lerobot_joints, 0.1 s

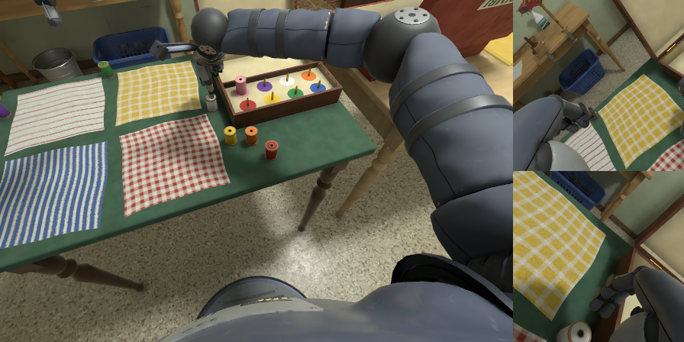R joints 91 13 -98 73 -119 62 -118, 669 3 879, 0 0 -100, 99 14 0, 42, tips 14 18 124, 24 75 125, 6 76 125, -10 40 66, -22 39 59. L joints 125 42 -94 97 88 -85 55, 558 177 1152, 0 0 -100, -100 0 0, 96, tips 15 12 123, 21 -106 124, 4 -106 125, -13 -107 122, -28 -104 102. Torso joints 607. Base. Head -12 58. Camera 118 -14 1303, 52 -11 -85, -21 -98 0
{"right_j1.pos": 91.4, "right_j2.pos": 13.3, "right_j3.pos": -98.1, "right_j4.pos": 73.4, "right_j5.pos": -118.8, "right_j6.pos": 62.3, "right_j7.pos": -118.1, "right_grip.pos": 44, "right_thumb_x.pos": 14.5, "right_thumb_y.pos": 18.4, "right_thumb_z.pos": 124.1, "right_index_x.pos": 23.8, "right_index_y.pos": 75.2, "right_index_z.pos": 125.3, "right_middle_x.pos": 6.5, "right_middle_y.pos": 75.5, "right_middle_z.pos": 125.3, "right_ring_x.pos": -9.8, "right_ring_y.pos": 39.9, "right_ring_z.pos": 65.8, "right_little_x.pos": -21.6, "right_little_y.pos": 39.0, "right_little_z.pos": 59.4, "left_j1.pos": 125.1, "left_j2.pos": 42.5, "left_j3.pos": -94.2, "left_j4.pos": 97.3, "left_j5.pos": 87.9, "left_j6.pos": -84.8, "left_j7.pos": 54.9, "left_grip.pos": 100, "left_thumb_x.pos": 15.1, "left_thumb_y.pos": 12.0, "left_thumb_z.pos": 123.1, "left_index_x.pos": 21.1, "left_index_y.pos": -105.6, "left_index_z.pos": 124.2, "left_middle_x.pos": 4.0, "left_middle_y.pos": -106.2, "left_middle_z.pos": 125.3, "left_ring_x.pos": -12.5, "left_ring_y.pos": -106.9, "left_ring_z.pos": 121.5, "left_little_x.pos": -28.1, "left_little_y.pos": -104.4, "left_little_z.pos": 102.2, "t1.pos": 606.6, "forward.pos": 0.0, "left.pos": 0.0, "turn_left.pos": 0.0, "pan.pos": -12.0, "tilt.pos": 58.0}

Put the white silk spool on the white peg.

{"right_j1.pos": 89.7, "right_j2.pos": 12.9, "right_j3.pos": -99.0, "right_j4.pos": 72.9, "right_j5.pos": -120.4, "right_j6.pos": 60.8, "right_j7.pos": -117.0, "right_grip.pos": 44, "right_thumb_x.pos": 14.6, "right_thumb_y.pos": 18.3, "right_thumb_z.pos": 124.1, "right_index_x.pos": 23.7, "right_index_y.pos": 75.1, "right_index_z.pos": 125.3, "right_middle_x.pos": 6.5, "right_middle_y.pos": 75.6, "right_middle_z.pos": 125.3, "right_ring_x.pos": -9.9, "right_ring_y.pos": 40.7, "right_ring_z.pos": 65.0, "right_little_x.pos": -21.4, "right_little_y.pos": 39.0, "right_little_z.pos": 59.5, "left_j1.pos": 125.1, "left_j2.pos": 42.5, "left_j3.pos": -94.2, "left_j4.pos": 97.3, "left_j5.pos": 88.0, "left_j6.pos": -84.7, "left_j7.pos": 54.9, "left_grip.pos": 100, "left_thumb_x.pos": 15.1, "left_thumb_y.pos": 12.0, "left_thumb_z.pos": 123.1, "left_index_x.pos": 21.1, "left_index_y.pos": -105.6, "left_index_z.pos": 124.2, "left_middle_x.pos": 4.0, "left_middle_y.pos": -106.2, "left_middle_z.pos": 125.3, "left_ring_x.pos": -12.5, "left_ring_y.pos": -106.9, "left_ring_z.pos": 121.5, "left_little_x.pos": -28.1, "left_little_y.pos": -104.4, "left_little_z.pos": 102.2, "t1.pos": 606.6, "forward.pos": 0.0, "left.pos": 0.0, "turn_left.pos": 0.0, "pan.pos": -11.9, "tilt.pos": 57.9}
